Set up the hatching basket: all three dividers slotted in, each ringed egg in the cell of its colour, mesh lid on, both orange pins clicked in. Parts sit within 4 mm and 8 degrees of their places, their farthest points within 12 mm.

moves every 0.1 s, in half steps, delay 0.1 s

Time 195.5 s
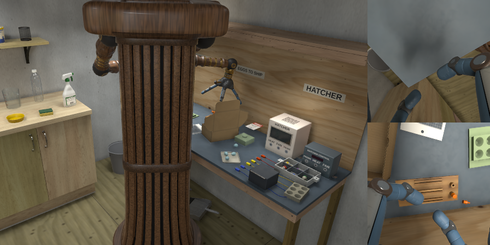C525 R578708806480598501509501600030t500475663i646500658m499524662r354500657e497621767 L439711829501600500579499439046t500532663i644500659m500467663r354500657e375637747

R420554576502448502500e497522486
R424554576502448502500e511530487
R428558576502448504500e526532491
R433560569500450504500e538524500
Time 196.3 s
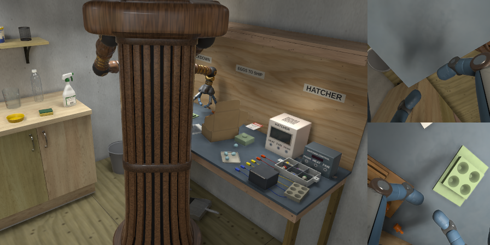C525 R548734835481597485442501581030t500475663i646500658m499524662r354500657e504630764 L439711830501600500579499439046t500532663i644500659m500467663r354500657e374637746

hold
R502496498
hold
R502498498502500500500
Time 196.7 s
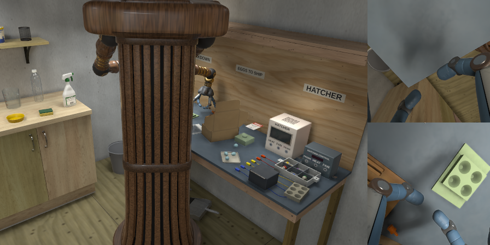C525 R548737836481597485440501580030t500475663i646500658m499524662r354500657e507631764 L439711829501600500579499439046t500532663i644500659m500467663r354500657e374637746

hold
R502506498
R502520498
R502530498
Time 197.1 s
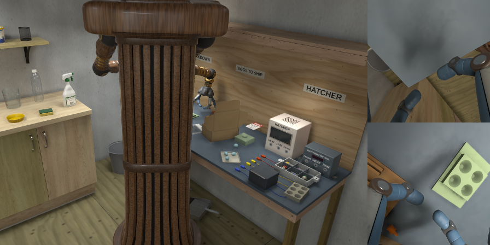C525 R548738836481597485440500580030t500475663i646500658m499524662r354500657e507631764 L439711829501600500579499439046t500532663i644500659m500467663r354500657e374637746

R502532498
R502530498
R502528498
R500520496
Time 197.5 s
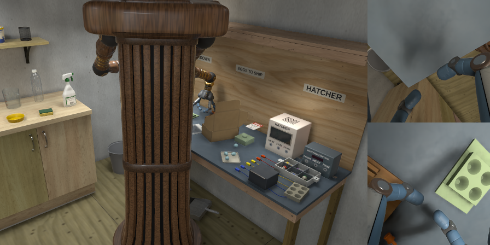C525 R548745837481597485440500580030t500475663i646500658m499524662r354500657e512634764 L439711829501600500579499439046t500532663i644500659m500467663r354500657e374637746

hold
hold
hold
hold
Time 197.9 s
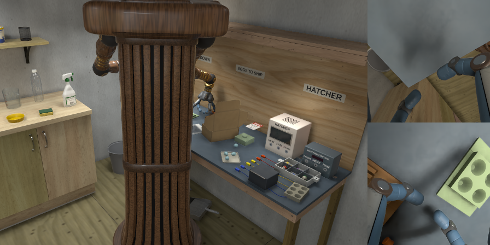C525 R548748836481597485440500580030t500475663i646500658m499524662r354500657e514635764 L439711829501600500579499439046t500532663i644500659m500467663r354500657e374637746

hold
hold
R502496498
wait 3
R496496496
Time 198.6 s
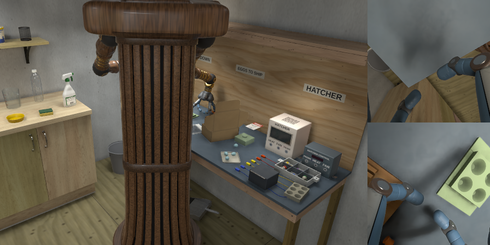C525 R548747837481597486440500580030t500475663i646500658m499524662r354500657e514635764 L439711829501600500579499439046t500532663i644500659m500467663r354500657e374637746

R492498494
R490498493
R490498491
R488498491
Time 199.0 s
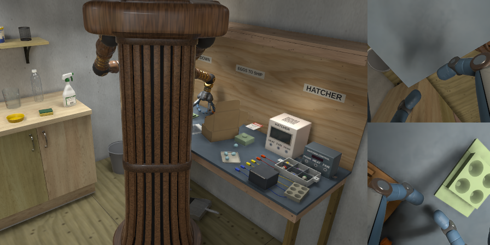C525 R547747836481597486440500580030t500475663i646500658m499524662r354500657e513635763 L439711829501600500579499439046t500532663i644500659m500467663r354500657e374637746

R486498491r502500502
R484498491r500500501e496494504
R484498491
R484496493
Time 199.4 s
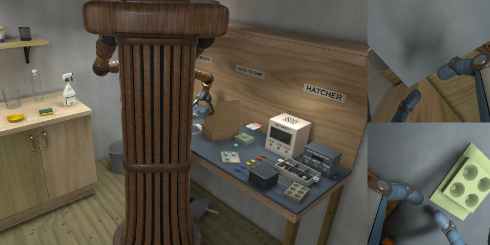C525 R544747834481597486440500580030t500475663i646500658m499524662r354500658e509635762 L439711829501600500579499439046t500532663i644500659m500467663r354500657e374637746

R486498491
R486498491
R484498491
R486498491
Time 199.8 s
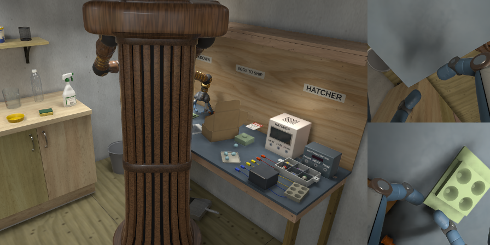C525 R540747833481597486440500580030t500475663i646500658m499524662r354500658e505635761 L439711829501600500579499439046t500532663i644500659m500467663r354500657e375637746

R488498491
R490498493
R490498495
R492498494
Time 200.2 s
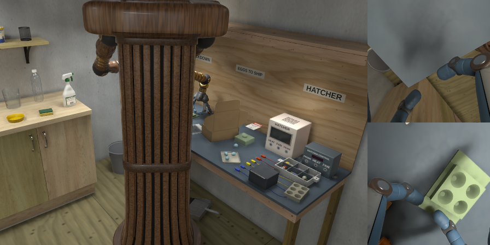C525 R538747832481597486440500580030t500475663i646500658m499524662r354500658e502636759 L439711829501600500579499439046t500532663i644500659m500467663r354500657e375637746

R492498494
hold
hold
hold
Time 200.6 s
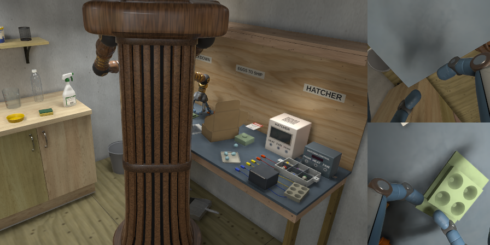C525 R536747832481597486440500580030t500475663i646500658m499524662r354500657e501636759 L439711829501600500579499439046t500532663i644500659m500467663r354500657e375637746

Rr500501500
R502490496
R504472498
R502458500502504498500
